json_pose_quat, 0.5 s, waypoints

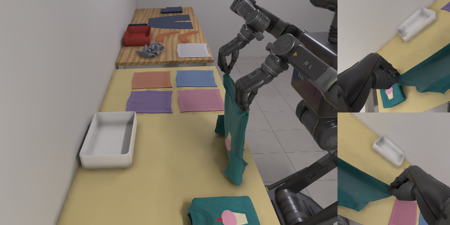R 377 -85 341, 0 0 -100, 100 1 0, 0, tips 14 43 125, 22 49 125, 5 52 126, -13 47 122, -27 48 109. L 377 202 341, 0 1 -100, -100 1 0, 0, tips 14 -42 125, 23 -54 127, 3 -48 125, -13 -47 122, -27 -49 109. Base. Camera 634 998 823, 0 -85 -53, -100 2 -3
{"right": {"position": [0.377, -0.085, 0.341], "rotation": [0.001, -0.705, -0.709, 0.000], "gripper": 0.000, "thumb": [0.014, 0.043, 0.125], "index": [0.022, 0.049, 0.125], "middle": [0.005, 0.052, 0.126], "ring": [-0.013, 0.047, 0.122], "little": [-0.027, 0.048, 0.109]}, "left": {"position": [0.377, 0.202, 0.341], "rotation": [0.000, -0.705, 0.709, 0.004], "gripper": 0.000, "thumb": [0.014, -0.042, 0.125], "index": [0.023, -0.054, 0.127], "middle": [0.003, -0.048, 0.125], "ring": [-0.013, -0.047, 0.122], "little": [-0.027, -0.049, 0.109]}, "base": [0.000, 0.000, 0.000]}

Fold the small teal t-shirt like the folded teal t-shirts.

{"right": {"position": [0.395, -0.130, 0.325], "rotation": [0.000, -0.706, -0.709, 0.001], "thumb": [0.020, 0.082, 0.103], "index": [0.018, 0.028, 0.114], "middle": [0.004, 0.039, 0.120], "little": [-0.028, 0.049, 0.109]}, "left": {"position": [0.394, 0.158, 0.325], "rotation": [0.000, -0.705, 0.709, 0.003], "thumb": [0.021, -0.079, 0.103], "index": [0.018, -0.028, 0.114], "middle": [0.005, -0.039, 0.120], "little": [-0.027, -0.050, 0.109]}}
